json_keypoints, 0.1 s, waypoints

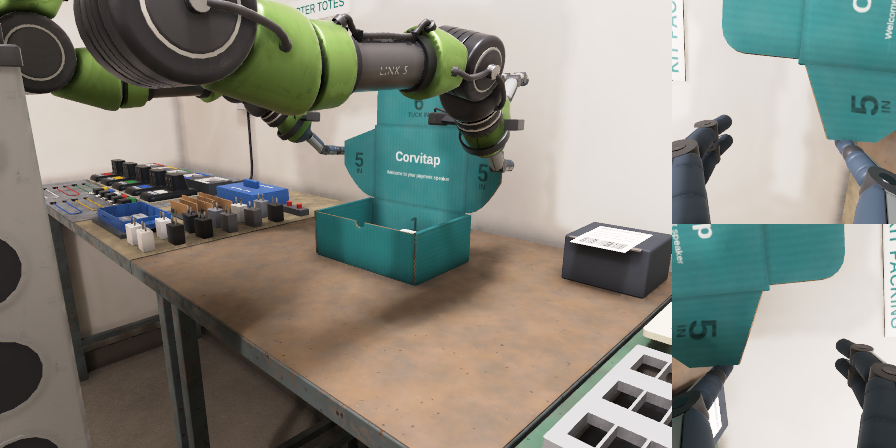R 573 -176 246, 97 24 -6, 6 1 100, 112, tips 0 -65 146, 12 64 147, -12 64 147. L 561 197 246, 98 -17 -6, -6 0 -100, 112, tips 0 65 145, 12 -64 147, -12 -64 147. Base. Camera -136 -575 299, 63 73 -26, 75 -66 -3
{"right": {"points": [456.9, -204.9, 253.2, 569.5, -176.8, 180.6, 576.8, -175.5, 312.3], "thumb": [0.0, -65.1, 145.6], "index": [11.5, 63.7, 146.7], "middle": [-11.5, 64.1, 146.7]}, "left": {"points": [443.3, 218.3, 253.0, 557.4, 197.7, 179.9, 565.1, 197.1, 312.1], "thumb": [0.0, 65.4, 145.4], "index": [11.5, -64.0, 146.7], "middle": [-11.5, -64.0, 146.6]}, "base": [0.0, 0.0, 0.000]}

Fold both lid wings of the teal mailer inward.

{"right": {"points": [435.2, -192.6, 272.2, 526.1, -141.2, 183.8, 555.6, -141.1, 311.8], "thumb": [0.0, -64.8, 145.7], "index": [11.5, 64.0, 146.6], "middle": [-11.5, 63.6, 146.4]}, "left": {"points": [422.7, 204.3, 271.4, 516.7, 159.0, 183.2, 546.3, 161.2, 310.7], "thumb": [0.0, 64.7, 145.4], "index": [11.5, -63.6, 146.6], "middle": [-11.5, -63.6, 146.5]}, "base": [0.6, -0.1, 0.000]}
